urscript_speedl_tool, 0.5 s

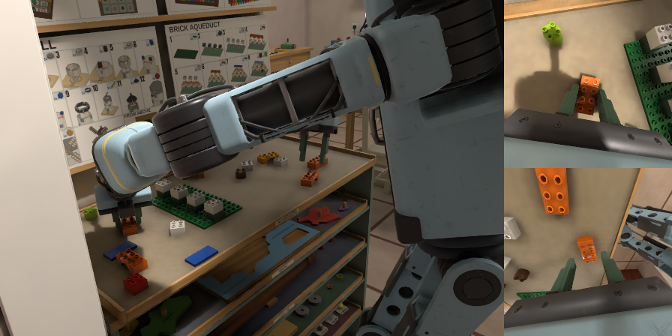R 147 429 1089, -15 94 -30, 89 0 -45, 47. L -310 470 855, -17 87 46, 94 0 35, 34. Base. Camera 1305, -2 38 92, 100 5 0

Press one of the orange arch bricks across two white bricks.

speedl(in_tool([0.000, 0.000, 0.000, 0.00, 0.00, 0.00]), a=5) # right
rq_move(147) # right
speedl(in_tool([0.012, 0.006, -0.034, 0.00, 0.00, -0.01]), a=5) # left
rq_move(252) # left
set_base([0.000, 0.000, 0.000])
